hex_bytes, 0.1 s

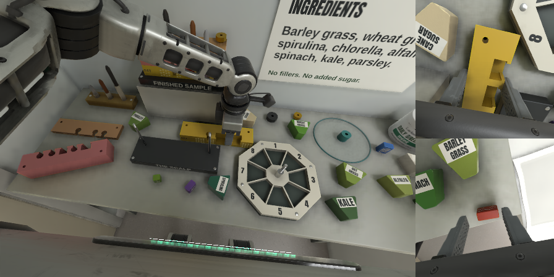R 622 425 18, 0 100 0, 98 0 -22, 53. L 66 448 308, 0 100 0, -14 0 -99, 51. Base. Head 5 57. Camera 478, 0 84 54, 100 0 0

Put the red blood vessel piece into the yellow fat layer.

7EB81F8278008008398538017FE7A98008008009FB800800800800800
